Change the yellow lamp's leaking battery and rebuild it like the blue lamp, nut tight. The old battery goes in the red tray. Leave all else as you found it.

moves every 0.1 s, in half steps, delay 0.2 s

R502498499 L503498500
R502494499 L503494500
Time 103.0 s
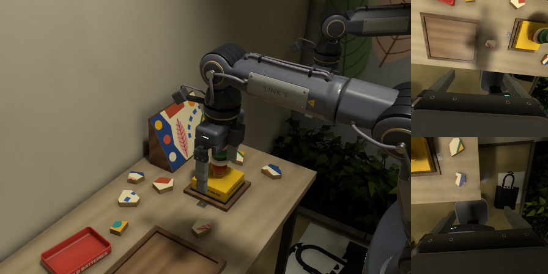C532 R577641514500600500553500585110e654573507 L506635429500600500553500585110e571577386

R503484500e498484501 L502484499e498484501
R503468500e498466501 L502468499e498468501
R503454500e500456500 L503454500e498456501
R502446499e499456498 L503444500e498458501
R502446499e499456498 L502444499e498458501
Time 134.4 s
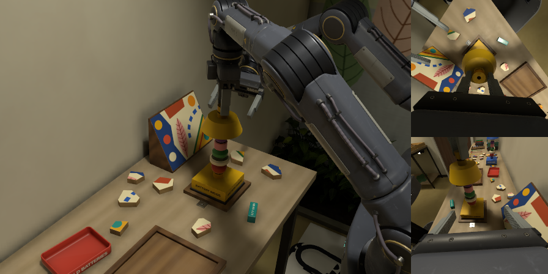C532 R518649520458547422412500547110e583580513 L511630487500600500491500400036e533569412

L502498499500612500464e477522498
L502500499500592500500
L500500497500562500500
L502498499500512500500
L500498497500466500500
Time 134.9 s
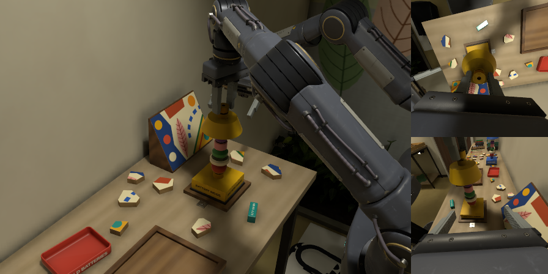C532 R518649520459547422412500547110e583580513 L511630487500600500421500439036e529572411

L500498497500424500500
L500498497500398500500
L500498497500386500500
L500498497501386502500
L502498496501384502500
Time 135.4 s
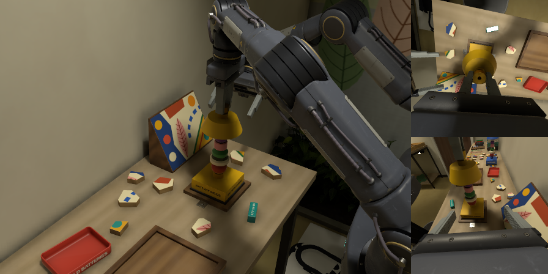C532 R518649520458547422412500547110e584580513 L511630487500600500461500408028e531571411

L500498494500386500500
L500498494500384500500
L500498494500386500500
L502498496500386500500
L502498496500388500500
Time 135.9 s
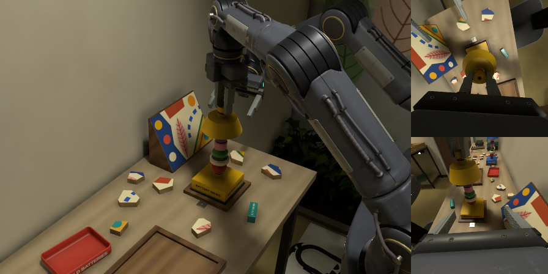C532 R518649520459547422412500547110e583580513 L511630487500600500568500427028e537566413

L502498496500384500500
L500498494500384500500
L500498494500386500500
L500498494500386500500
L500498494500386500500e513496510
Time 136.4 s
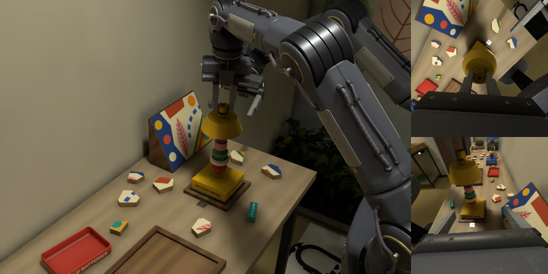C532 R518649520459547422412500547110e584580513 L511630488500600500598500521028e542563415

L502498496500386500500
L502498496500386500500
L503498495500386500500
L503498495500386500500
L502498496500384500500
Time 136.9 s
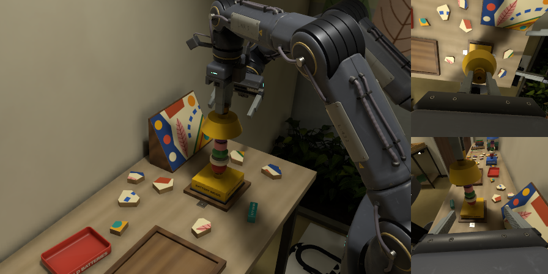C532 R518649520459547422412500547110e584580513 L511630487500600500542500591028e546562417

L502498496500386500500
L502498496500386500500
L502498496500386500500
L502498496500386500500
L502498496500384500500
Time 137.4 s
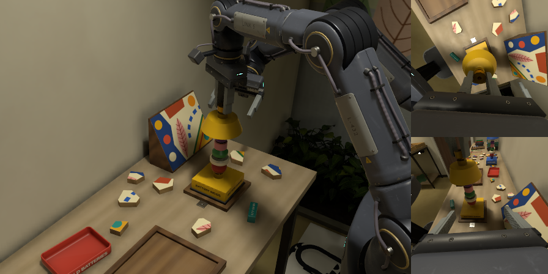C532 R518649520459547422412500547110e584580513 L511630487500600500443500582028e551560420

L502498496500388500510
L502498496500408500508
L502498496500434500500
L502498496500464500500
hold
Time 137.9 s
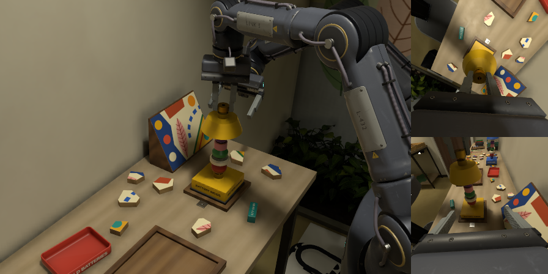C532 R518649520459547422412500547110e583580513 L511630487500600500400500499032e557560424

hold
L502500499501500502500
hold
L502498499500500500500
hold
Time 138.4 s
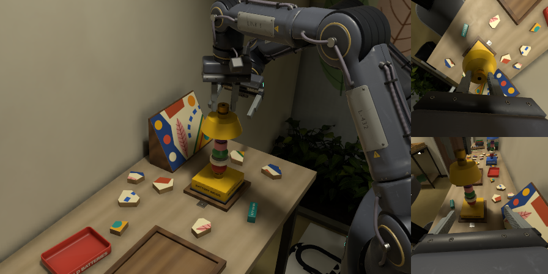C532 R518649520459547422412500547110e583580513 L511630487500600500400500493036e558560424

hold
hold
L502498496500524500500
L502498496500550500500
L500498497500580500500
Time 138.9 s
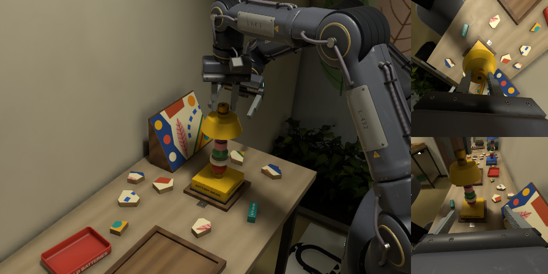C532 R518649520459547422412500547110e583580513 L511630487500600500400500499036e557560424

L500500497500600500500
L500498497500612500500
L500498497500614500500
L500498497500614500500
L500500497500614500500
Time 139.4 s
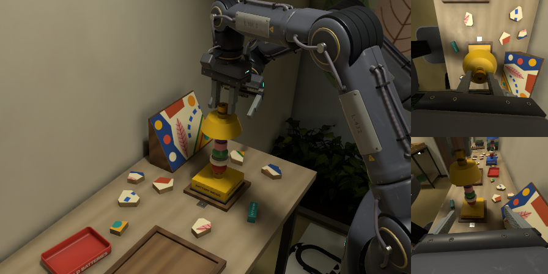C532 R518649520458547422412500547110e584580513 L511630487500600500436500577036e553560421

L502500496500614500500
L502498496500616500500
L500498497500616500500
L502498499500614500500
L502498499500612500500
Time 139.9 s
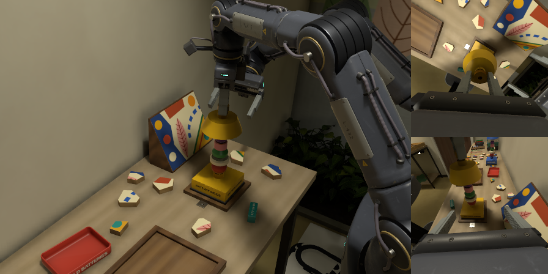C532 R518649520458547422412500547110e584580513 L511630487500600500534500594036e547561417

L500498497500616500500
L500500497500616500500
L503500497498614501500e472514492
L503498497498612501500
L502498499500614500500
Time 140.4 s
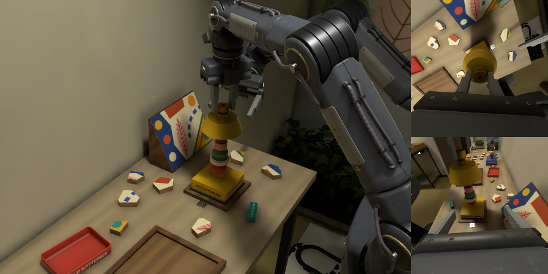C532 R518649520458547422412500547110e584580513 L511630487500600500595500530036e543563415

L500498497500616500500
L500500497500614500500
L503500497500616500500
L502500499500614500500
L500498497500614500500
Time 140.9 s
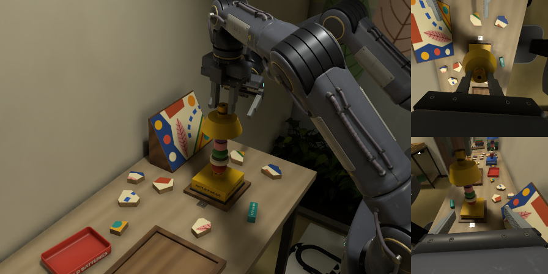C532 R518649520459547422412500547110e583580513 L511630487500600500567500426036e536566413

L500498497500614500500
L500498497500614500500
L503498497500614500500
L503500497500614500500
L502500499500612500464
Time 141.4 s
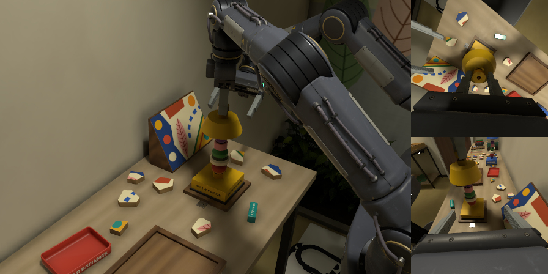C532 R518649520459547422412500547110e583580513 L511630487500600500471500404036e532570411

L500498497500592500500
L500498497501564502500
L503498497501514502500
L502500496500466500500
L502500496500422500500
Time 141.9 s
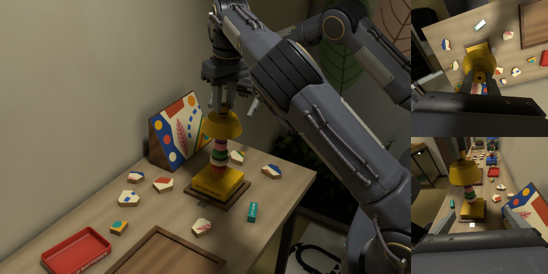C532 R518649520458547422412500547110e583580513 L511630487500600500417500444028e530572411

L502500496500398500500
L502500496500386500500e511494507
L502498496500382500500
L502498496500380500500
L502498496500380500500
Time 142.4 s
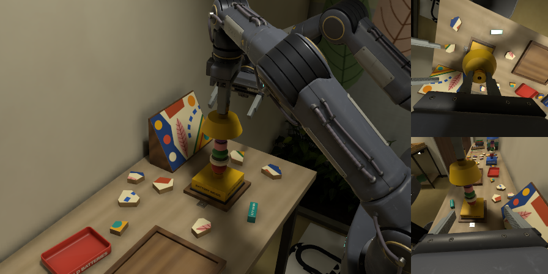C532 R518649520458547422412500547110e583580513 L511630487500600500479500402028e532570411

L502500496500382500500
L502500496500386500500
L502500496500384500500
L500500494500382500500
L500500494501382502500
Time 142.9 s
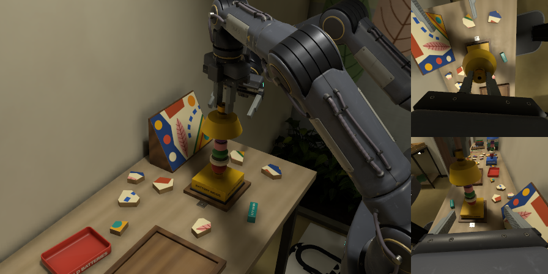C532 R518649520459547422412500547110e584580513 L511630487500600500581500441028e538566413

L502500496501382502500
L502500496500382500500
L502500496500382500500
L502500496500382500500
L502500496500384500500
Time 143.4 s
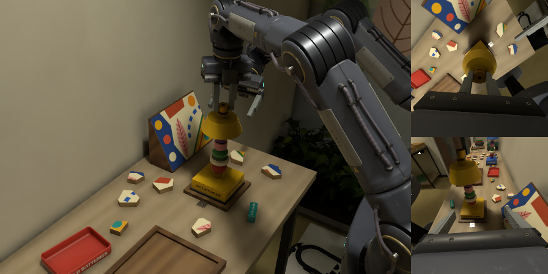C532 R518649520459547422412500547110e584580513 L511630487500600500595500530028e542563415

L502500496500386500500
L502500496500386500500
L502500496500384500500
L502500496500386500500
L502500496500384500500
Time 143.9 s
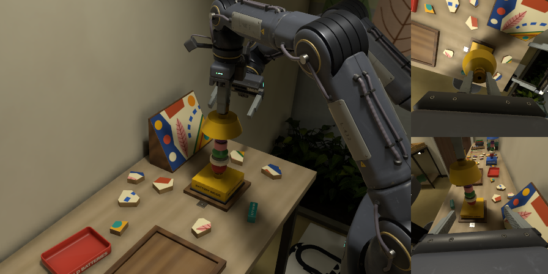C532 R518649520459547422412500547110e583580513 L511630487500600500522500597028e547561418

L502500496500382500500
L502500496500384500500e515498511
L502500496500386500500
L502500496500388500500
L502500496501390502510
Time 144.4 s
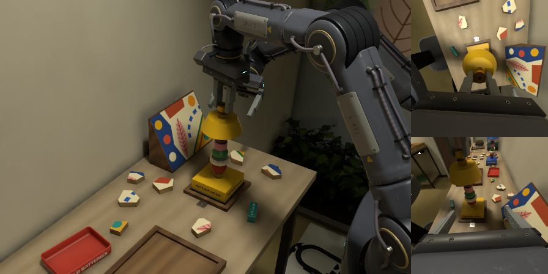C532 R518649520459547422412500547110e583580513 L511629487500600500420500560028e553560421

L502500496501410502508
L502500496500432500500
L500498497500462500500
hold
L500498497
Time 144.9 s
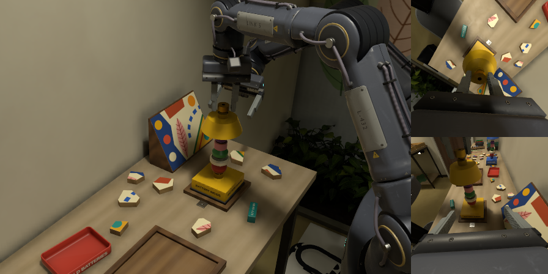C532 R518649520459547422412500547110e583580513 L511630487500600500400500495036e557560424

hold
hold
hold
L500498497500524500500
L500498497500550500500
L500498497500578500500
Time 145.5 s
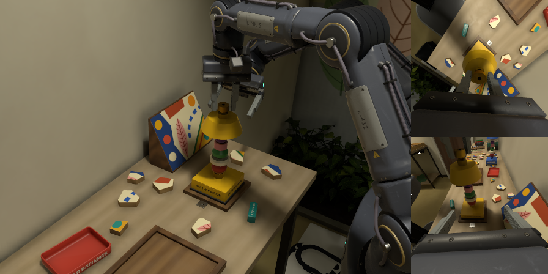C532 R518649520459547422412500547110e583580513 L511630487500600500400500495036e557560424

L502498499500600500500
L503498497500614500500
L502500496500616500500
L502500496500614500500
L502498499500616500500
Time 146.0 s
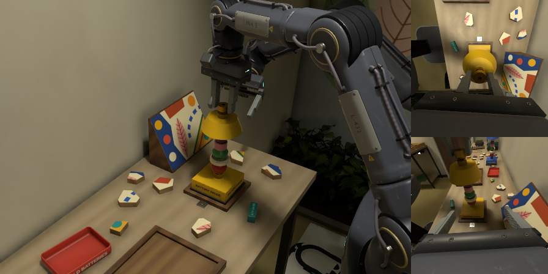C532 R518649520458547422412500547110e583580513 L511630487500600500435500576036e552560421

L502498499500614500500
L502498499500616500500
L500500497500612500500
L500498497500614500500
L502498496500614500500
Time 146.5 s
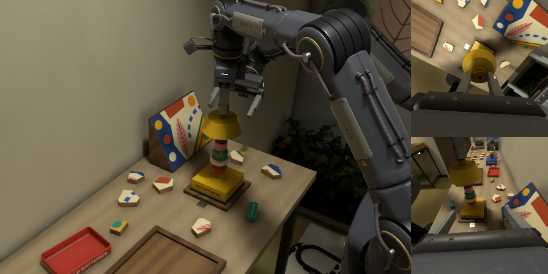C532 R518649520458547422412500547110e583580513 L511630487500600500533500594036e547561417

L502498496500614500500
L502500499500614500500
L502500499500612500500
L500500497498614501500
L502498496498616501500
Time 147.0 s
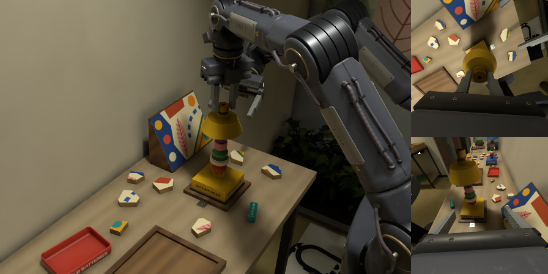C532 R518649520458547422412500547110e583580513 L511630487500600500598500520036e542563415

L502498499500614500500
L502498499500614500500
L502500499500614500500e474518494
L502500496500614500500
L500500497500614500500
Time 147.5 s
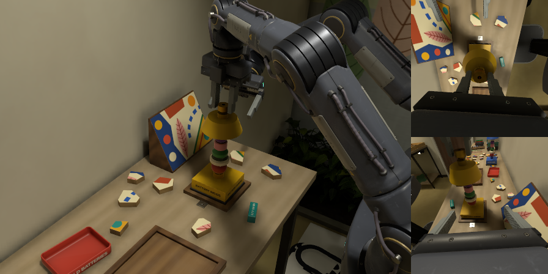C532 R518649520458547422412500547110e583580513 L511629487500600500567500426036e536566413

L502498499500614500500
L502498499500616500500
L502498496500616500500
L500500497500614500500
L502500499500608500464
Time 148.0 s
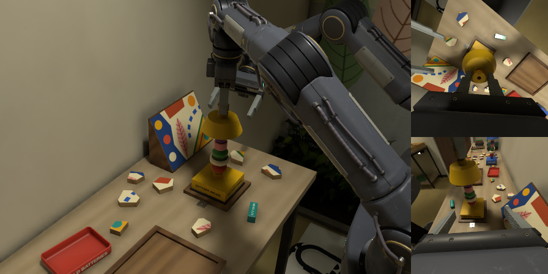C532 R518649520458547422412500547110e583580513 L511630487500600500470500405036e532570411

L502498499500590500500
L502498496500564500500
L503498497500516500500
L502498496500468500500
L502498496500426500500
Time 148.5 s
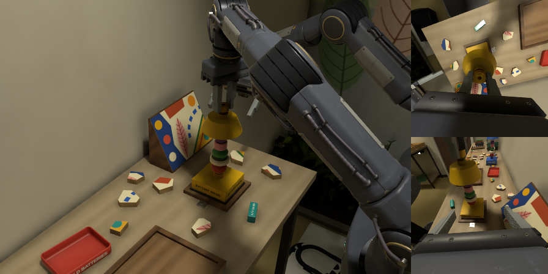C532 R518649520458547422412500547110e583580513 L511630487500600500418500443028e529572411

L502498496500404500500
L502498496501394502500
L502498496500390500500e511494504
L502498496500390500500
L502498496500390500500
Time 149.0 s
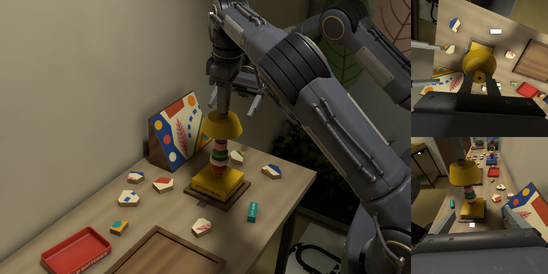C532 R518649520458547422412500547110e583580513 L511630487500600500485500401028e533569411

L502498496500392500500
L502498496500390500500
L502498496500392500500
L502498496500392500500
L502498496500390500500
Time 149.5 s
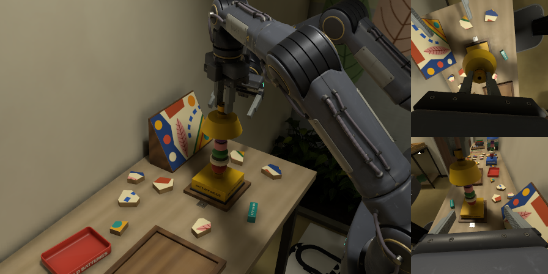C532 R518649520459547422412500547110e584580513 L511630487500600500573500432028e537566413

L502498496500392500500
L502498496501392502500
L502498496501394502500
L502498496500394500500
L502498496500392500500
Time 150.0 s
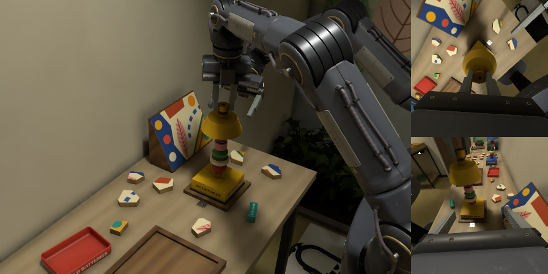C532 R518649520459547422412500547110e583580513 L511629487500600500597500523028e542563415

L502498496500392500500
L502498496500394500500
L502498496500392500500
L502498496500392500500
L502498496500392500500
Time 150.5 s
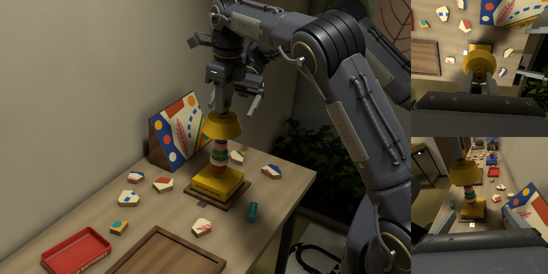C532 R518649520459547422412500547110e583580513 L511629487500600500536500593028e547561417

L502498496500394500500
L502498496500394500500
L502498496500394500500
L502498496500412500500
L502498496500438500500e502502506
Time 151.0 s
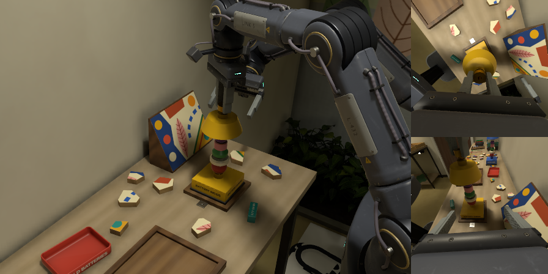C532 R518649520459547422412500547110e583580513 L511629487500600500451500587028e551560420

L502494496500466500500
L502492496
L502492496
hold
hold
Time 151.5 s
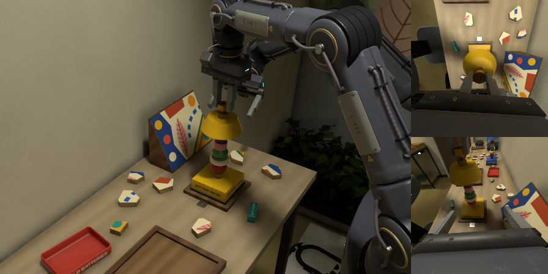C532 R518649520459547422412500547110e583580513 L511629487500600500422500562028e553560421

hold
L502484496
L502470490500502500500
L504470470501504502500
L504482446501506502500
L505496417500508500500
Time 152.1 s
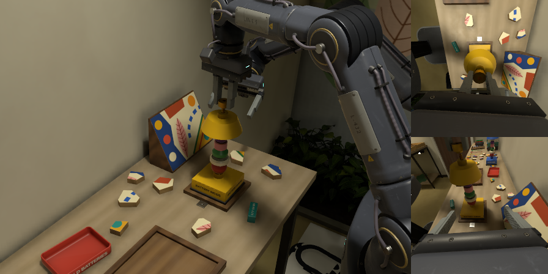C532 R518649520459547422412500547110e583580513 L511625486500600500422500563028e554558418

L505508398500508500500
L507524394500510500500
L508540401500512500500
L506562421499512498500
L504584444499510498500
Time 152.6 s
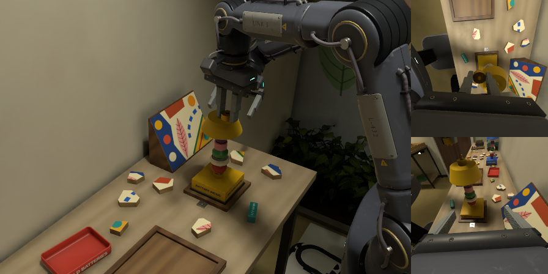C532 R518649520459547422412500547110e583580513 L512626466499600501427499568028e556550402

L504598470500508500500
L502602487500506500500
L502606496500506500500
L502606499500506500500
L503608500501506502500
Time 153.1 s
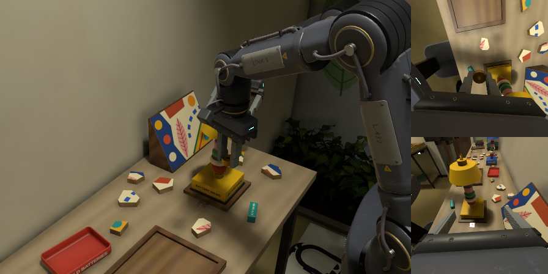C532 R518649520459547422412500547110e583580513 L513648454500600500433500574028e554550399

L502604499501506502500
L502606499501506502500
L502600499500506500500
L502578499
L500554500
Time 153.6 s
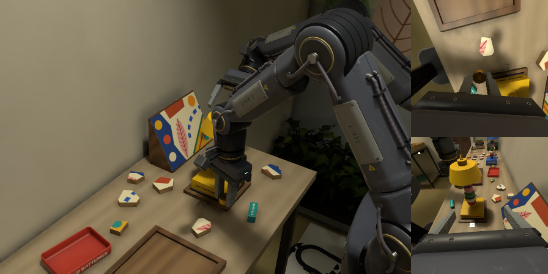C532 R518649520458547422412500547110e583580513 L513680454500600500437500578028e543562414

L500534500
L502522499501500502514
L500510497
hold
hold
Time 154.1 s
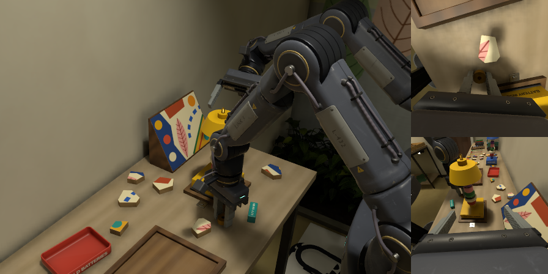C532 R518649520458547422412500547110e583580513 L513691454499600500438499579028e540567419

hold
hold
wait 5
L500498500
hold
hold
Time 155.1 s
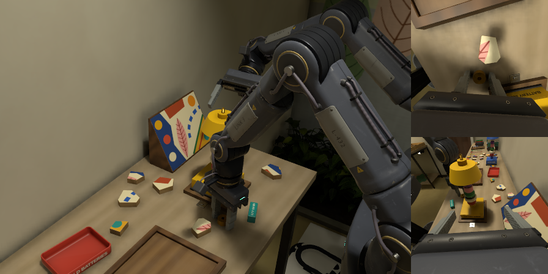C532 R518649520459547422412500547110e583580513 L513692454499600500438499579042e539567419

hold
L502484499
L502462499
L502432499500502500500
L503410497500504500500e522458452
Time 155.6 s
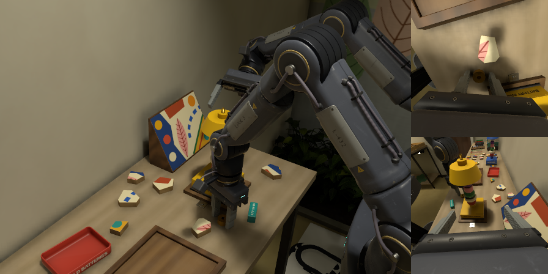C532 R518649520459547422412500547110e583580513 L513688454499600500438499579042e541565417

L502394499500508500500
L500390497500508500500
L502388499500508500500
L503390497499508498500
L502390499499508498500
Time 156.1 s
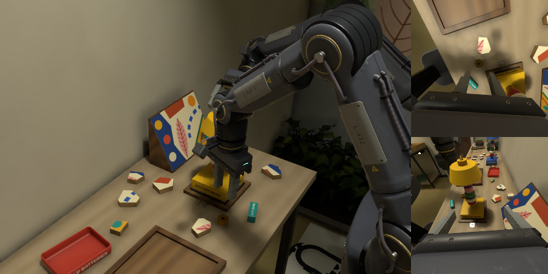C532 R518649520459547422412500547110e583580513 L513662454499600501443499582042e549554403

L502394499500508500500
L501398507500508500500
L500408516500508500500
L500432521500510500500
L500460518500510500500
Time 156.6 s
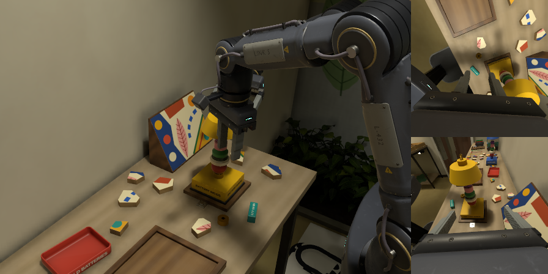C532 R518649520459547422412500547110e583580513 L513634456500600501449499586042e555548394

L500480516500518500500
L502486514500526500500
L500488513500532500500
L500486516500536500500
L498488520500538500500
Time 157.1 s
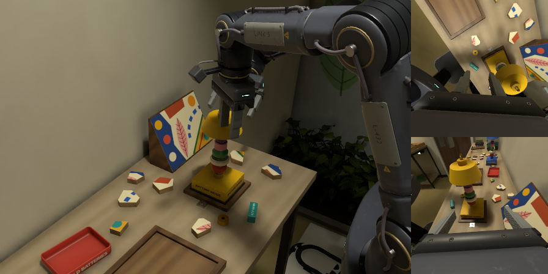C532 R518649520459547422412500547110e583580513 L513628460500600501467499594042e554549396

R502498499 L500490521500536500500
L500490524500536500500
L500490524500538500500
L500494524500538500500
L500494524500536500500
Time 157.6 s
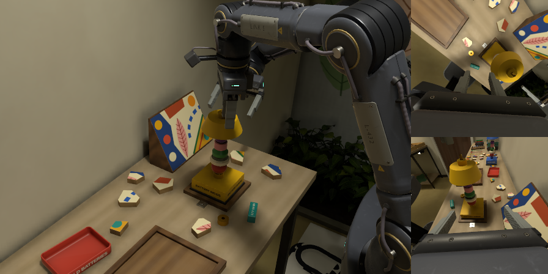C532 R518649520459547422412500547110e583580513 L512625466500600500497500600042e552551399

L499496527501536502500
L499496530501536502500
L501496528500538500500
L501496528500538500500
L499498530500536500500
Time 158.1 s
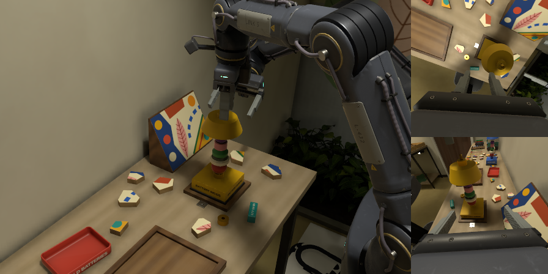C532 R518649520458547422412500547110e583580513 L512624473500600501530500595042e549553404

L499496530500536500500
L499498530500538500500
L499498527501538502500
L500500524501536502500
L498502520501532502500
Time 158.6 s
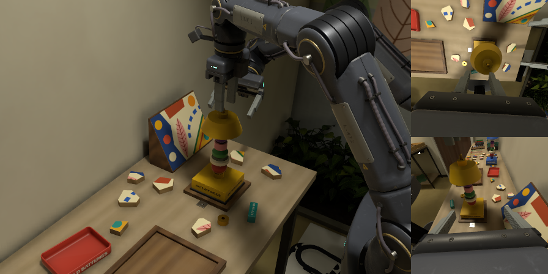C532 R518649520458547422412500547110e583580513 L512624482500600500561500580042e546558410

L500506516500526500500
L502512511500518500500
L501528507
L501544504
L500544503
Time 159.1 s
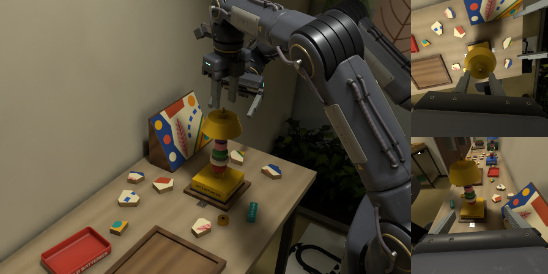C532 R518649520458547422412500547110e583580513 L511626487500600500577500563042e544561415

L500528500
L500512497
hold
hold
L503498497500500500460
